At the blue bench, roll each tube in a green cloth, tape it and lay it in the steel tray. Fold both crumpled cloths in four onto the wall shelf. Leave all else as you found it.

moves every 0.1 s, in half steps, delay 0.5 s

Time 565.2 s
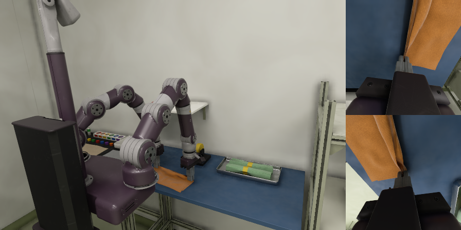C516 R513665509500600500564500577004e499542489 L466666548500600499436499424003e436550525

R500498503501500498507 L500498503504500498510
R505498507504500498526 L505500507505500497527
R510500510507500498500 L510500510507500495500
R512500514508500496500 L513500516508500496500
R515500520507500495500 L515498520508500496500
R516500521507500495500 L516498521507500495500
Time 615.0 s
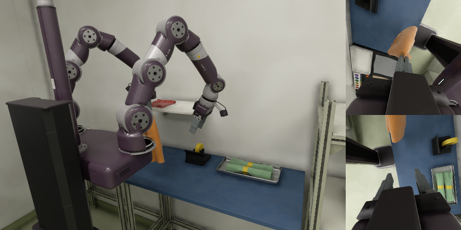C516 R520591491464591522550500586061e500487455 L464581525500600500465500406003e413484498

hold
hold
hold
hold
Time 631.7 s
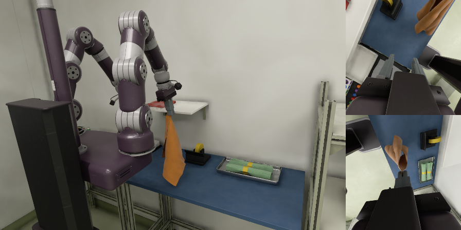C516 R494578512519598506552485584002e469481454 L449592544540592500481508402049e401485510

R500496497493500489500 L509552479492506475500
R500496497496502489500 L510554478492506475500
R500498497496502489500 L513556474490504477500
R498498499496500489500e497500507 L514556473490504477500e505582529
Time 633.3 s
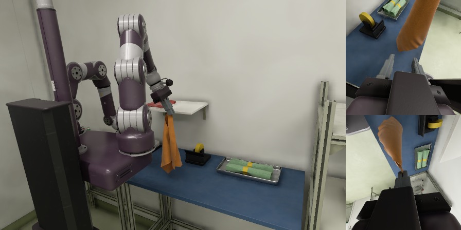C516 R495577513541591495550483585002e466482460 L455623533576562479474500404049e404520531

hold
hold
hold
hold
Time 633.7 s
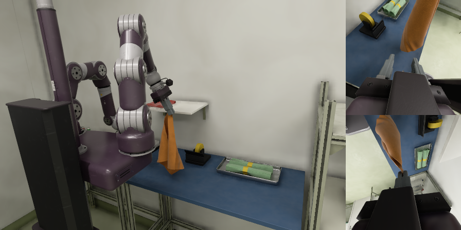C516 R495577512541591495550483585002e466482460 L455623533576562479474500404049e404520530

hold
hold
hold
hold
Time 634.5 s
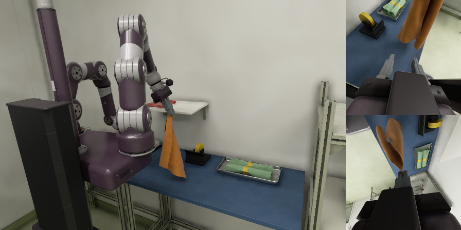C516 R495577512541591495550483585002e466482460 L455623533576562479474500404049e404520531

hold
hold
hold
hold
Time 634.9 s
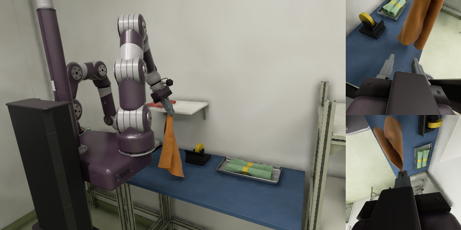C516 R495577512541591495550483585002e466482460 L455623533576562479474500404049e404520531

hold
hold
hold
hold
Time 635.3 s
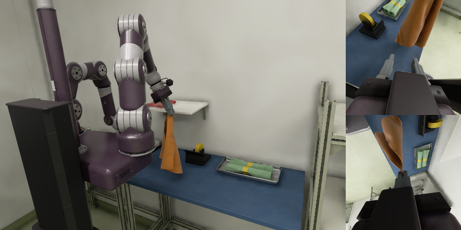C516 R495577512541591495550483585002e466482460 L455623533576562479474500404049e404520531

hold
hold
hold
hold
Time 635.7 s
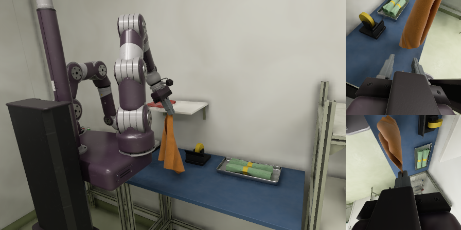C516 R495577512541591495550483585002e466482460 L455623533576562479474500404049e404520531

hold
hold
hold
hold
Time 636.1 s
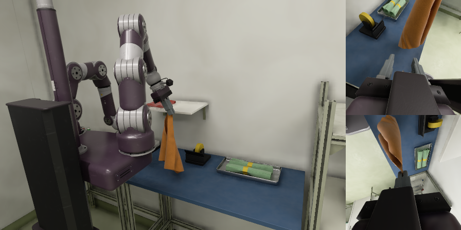C516 R495577512541591495550483585002e466482460 L455623533576562479474500404049e404520531

hold
hold
hold
hold
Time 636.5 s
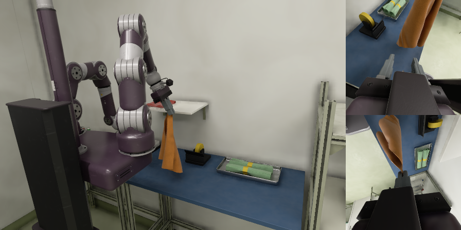C516 R495577512541591495550483585002e466482460 L455623533576562479474500404049e404520531

hold
hold
hold
hold
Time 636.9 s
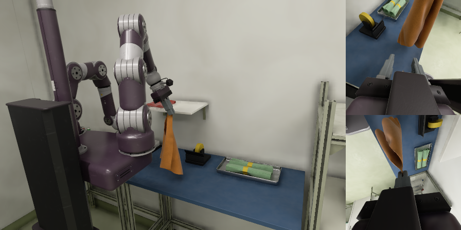C516 R495577512541591495550483585002e466482460 L455623533576562479474500404049e404520531

hold
hold
hold
hold
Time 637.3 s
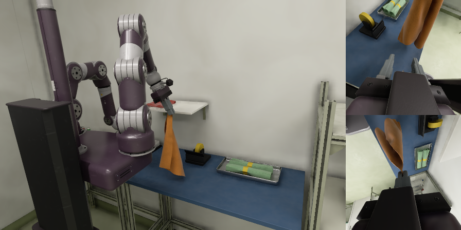C516 R495577512541591495550483585002e466482460 L455623533576562479474500404049e404520531

hold
hold
hold
hold
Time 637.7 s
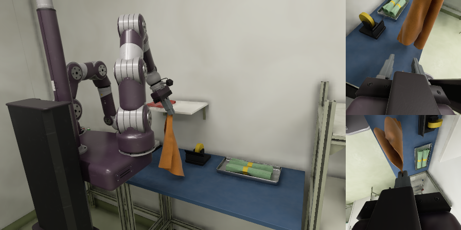C516 R495577512541591495550483585002e466482460 L455623533576562479474500404049e404520531

hold
hold
hold
hold
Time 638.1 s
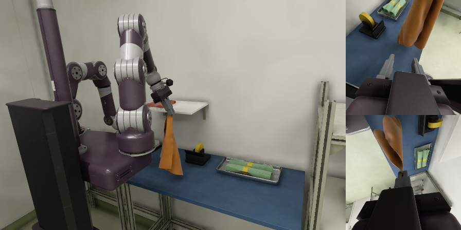C516 R495577512541591495550483585002e466482460 L455623533576562479474500404049e404520531

hold
hold
hold
hold
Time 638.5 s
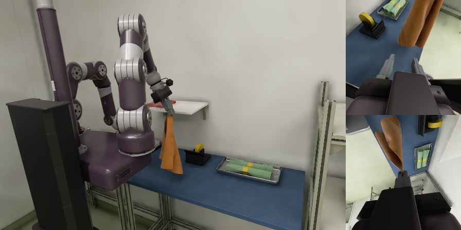C516 R495577512541591495550483585002e466482460 L455623533576562479474500404049e404520531

hold
hold
hold
hold
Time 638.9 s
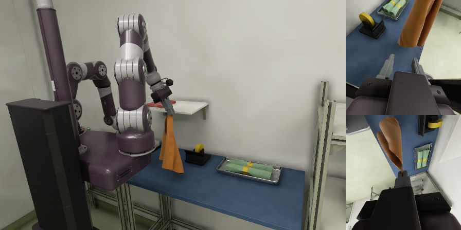C516 R495577512541591495550483585002e466482460 L455623533576562479474500404049e404520531

hold
hold
hold
hold
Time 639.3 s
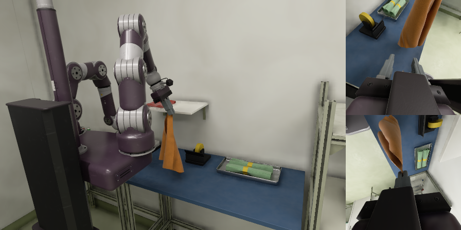C516 R495577512541591495550483585002e466482460 L455623533576562479474500404049e404520531

hold
hold
hold
hold
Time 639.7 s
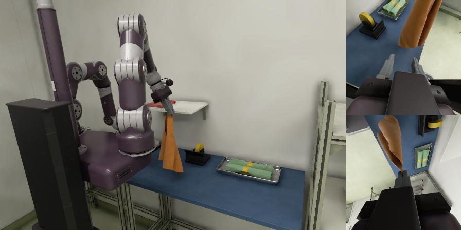C516 R495577512541591495550483585002e466482460 L455623533576562479474500404049e404520531

hold
hold
hold
hold
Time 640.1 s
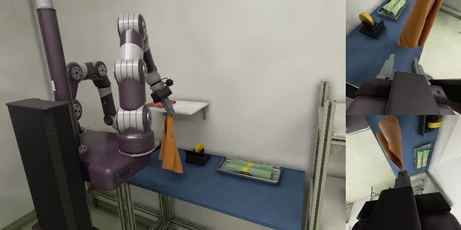C516 R495577512541591495550483585002e466482460 L455623533576562479474500404049e404520531

hold
hold
hold
hold
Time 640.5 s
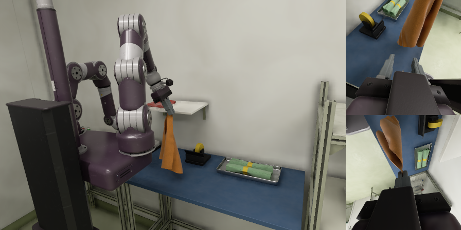C516 R495577512541591495550483585002e466482460 L455623533576562479474500404049e404520531

hold
hold
hold
hold
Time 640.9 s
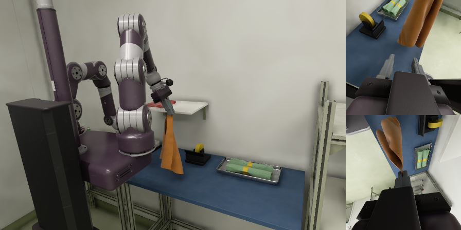C516 R495577512541591495550483585002e466482460 L455623533576562479474500404049e404520531

hold
hold
hold
hold
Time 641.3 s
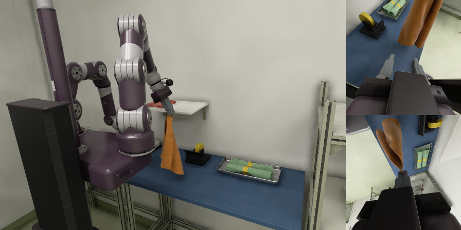C516 R495577512541591495550483585002e466482460 L455623533576562479474500404049e404520531

hold
hold
hold
hold
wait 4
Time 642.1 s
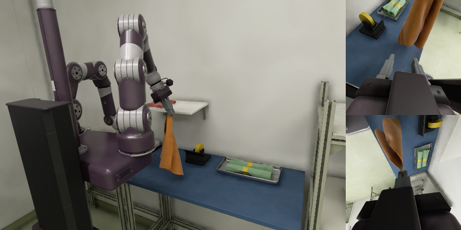C516 R495577512541591495550483585002e466482460 L455623533576562479474500404049e404520531

hold
hold
hold
hold
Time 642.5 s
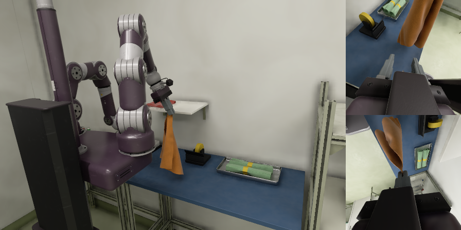C516 R495577512541591495550483585002e466482460 L455623533576562479474500404049e404520531

hold
hold
hold
hold
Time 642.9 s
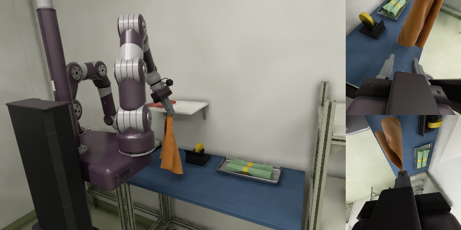C516 R495577512541591495550483585002e466482460 L455623533576562479474500404049e404520531

hold
hold
hold
hold
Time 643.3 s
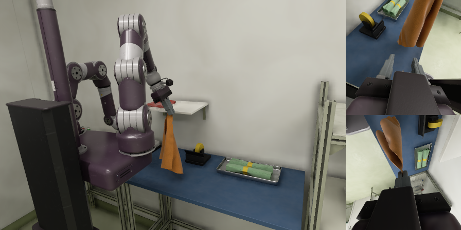C516 R495577512541591495550483585002e466482460 L455623533576562479474500404049e404520531

hold
hold
hold
hold
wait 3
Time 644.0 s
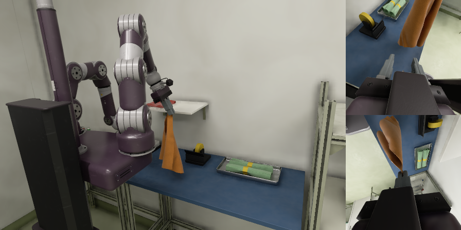C516 R495577512541591495550483585002e466482460 L455623533576562479474500404049e404520531

hold
hold
hold
hold
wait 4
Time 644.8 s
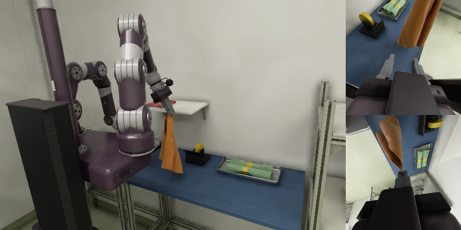C516 R495577512541591495550483585002e466482460 L455623533576562479474500404049e404520531

hold
hold
hold
hold
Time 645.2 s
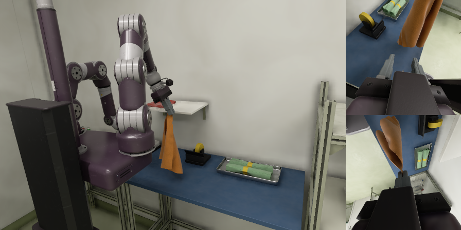C516 R495577512541591495550483585002e466482460 L455623533576562479474500404049e404520531

hold
hold
hold
hold
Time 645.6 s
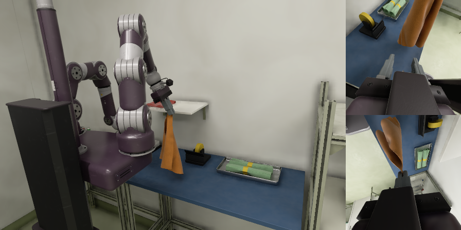C516 R495577512541591495550483585002e466482460 L455623533576562479474500404049e404520531

R498498499503506503500 L500500497
R498498499507512503500 L503500497500498500500
R500498497512520504500e501496496 L507500495500496500500e500504487
R498498496515524507500 L508500493500496500500e500504487
R498496496515526507500e502496491 L509498495501496498500e501504486
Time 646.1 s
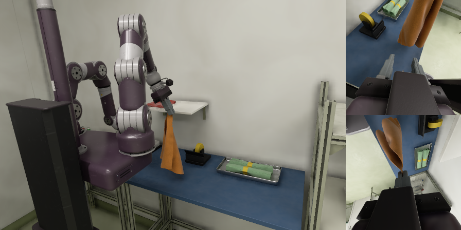C516 R495577512541591495550483585002e466482460 L455623533576562479474500404049e404520531

R498496499515528507500e501496496 L507500495500496500500e501504486
R498498499518528507500 L508498496500496500500e502502488
R497500497518528507500e500498487 L508500496500496500500e502504488
R498498496515528507500 L508500496501496498500e500504487
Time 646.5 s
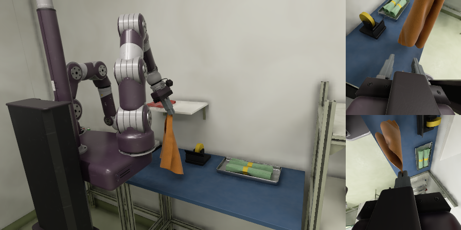C516 R495577512538592496557480579002e467482459 L456624533576562480475500403049e404521529

R498496496512528507500e501498493 L507498495501496498500e500504487
R497498497511528509500e501496496 L507498495500496500500e500504487
R498498499511528509500e503494500 L507498495500496500500e500504487
R498500499512528507500e504498501 L507500495e500506487
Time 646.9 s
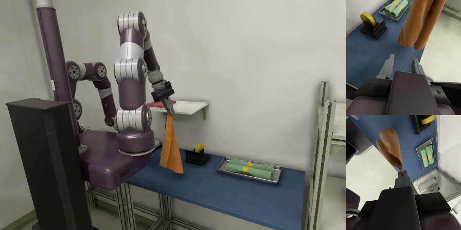C516 R495577512532595501575474561002e467481456 L458624532577561483478500402049e405522526

R497498497512530507500 L505500497500496500500e499506489
R497496497512530507500e501500493 L505500497e499504489
R498498496511528509500 L507500495501496498500e500504487
R500498497511528509500e502500494 L508498496501496498500e500504487
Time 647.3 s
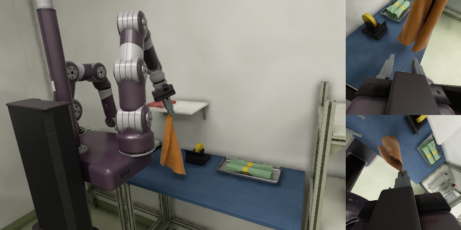C516 R494576512528596503586474544002e468480455 L459624532578561485481500402049e405522524

R498498499511530509500e501498496 L507500495e499504489
R497498497511530509500 L505500497500496500500
R497498497510528510500 L505500497
R497498497510528510500 L507500495500496500500
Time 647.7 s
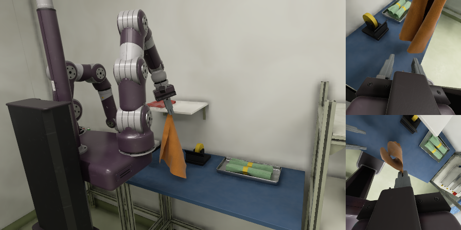C516 R494576512524597505595476522002e468480454 L461624531578561486483500401049e405523521

R498498499508530509500 L507498495
R498498499508530509500 L507498495500496497500
R498498499508528509500 L505500497
R497498497505518507500 L503500497500498500500
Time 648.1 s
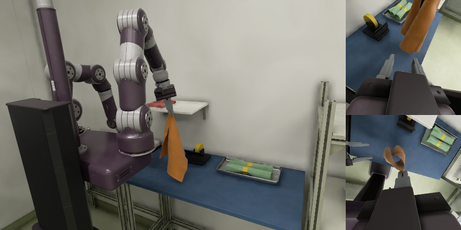C516 R494576512519598509598481499002e469479452 L463625531579561489486500401049e405524519

hold
hold
hold
hold
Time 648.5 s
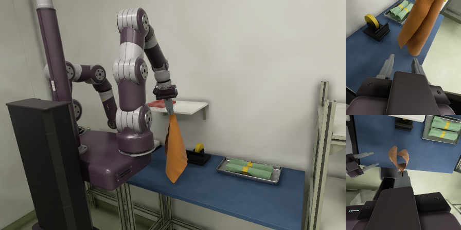C516 R494576512514598511597489477002e469479451 L464625530579560491489500401049e406524518

R500498497505512504500 L503498497
R498498499507524508500 L505500497500498500500
R498498499507530511500 L508500496500496500500
R497498497506530512500 L507500495501496498500
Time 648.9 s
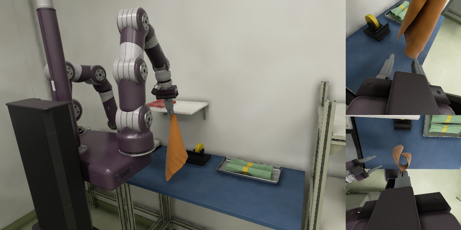C516 R493576512512599512595492469002e469479451 L465625530579560491489500401049e406524517

R497498497506530512500 L507500495501496498500
R497498497507530511500 L505498497500496500500
R498498499507528511500 L507498498500496500500
R498498499506528512500 L505500497
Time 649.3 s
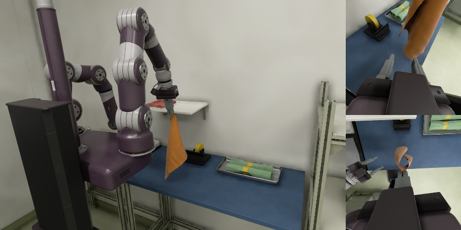C516 R493576512510599514591497458002e469479450 L466625530579560492490500400049e407524517

R498498499506530512500 L507500495500496500500
R497498497506530512500 L505500497
R497498497504530514500 L505500497501496498500
R497498497503528513500 L507500495
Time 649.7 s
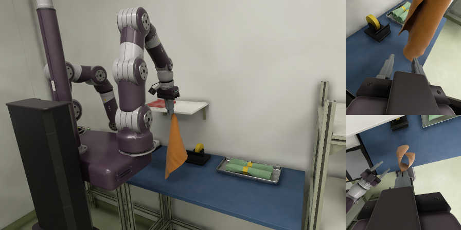C516 R493576512505599516581505441002e470479450 L467625529580560494493500400049e407525516

R497498497503528513500 L507500495500496500500
R497498497503530513500 L505500497
R498498499504530514500 L505500497498496499500
R498498499504528514500 L507500495
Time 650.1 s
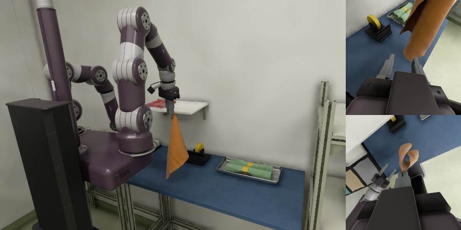C516 R493576512500598520563516424002e470479449 L469626529580560497496500400049e409525514

R498498499502528514500 L507500495501496498500
R497498497502530514500 L505498497e507500498
R497498497502530514500e503498500 L505498497500496500500e513496503
R498498499502528514500 L505500497e512500502
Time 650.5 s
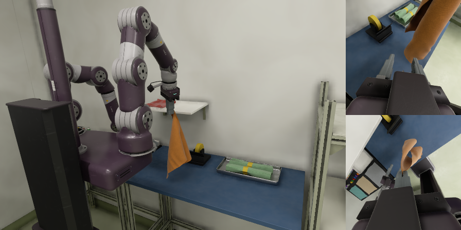C516 R493576512496597522546521414002e471479449 L470626528580560499498500400049e409526513

R497498500500528516500 L505500497500496500500e507504498
R496498499499528514500 L505500497e507504495
R497498497499528514500 L507500495500496500500e507504495
R498500499502528514500 L505500497e505504494
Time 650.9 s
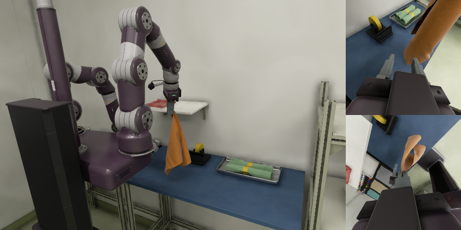C516 R493576512491596525523527406002e471479448 L472626528581559501501500400049e410526512

R498498499501522511500 L505498497501498498500e504504495
R498498499501516508500 L503498497501498498500e503502497
hold
hold
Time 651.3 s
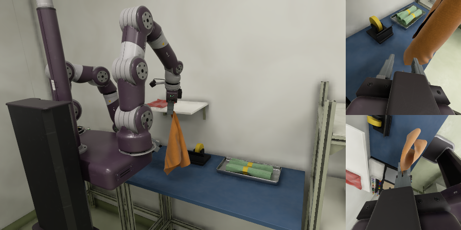C516 R492576512486595528497528404002e472479449 L474627527581559503504500400049e413526512

hold
hold
R497498497500502500500
hold
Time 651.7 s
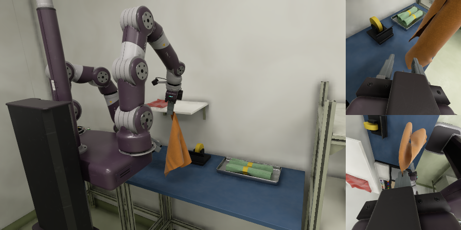C516 R492576512483594531481527406002e473479448 L475627527581559505505500400049e413526511

hold
hold
hold
hold
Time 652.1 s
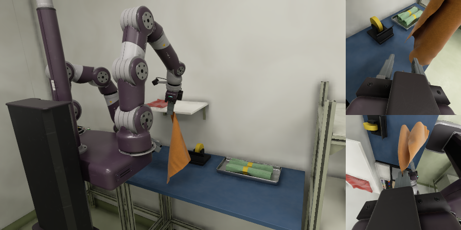C516 R492576512483594531481527406002e473479448 L475627527581559505506500400049e413526511

hold
hold
hold
hold
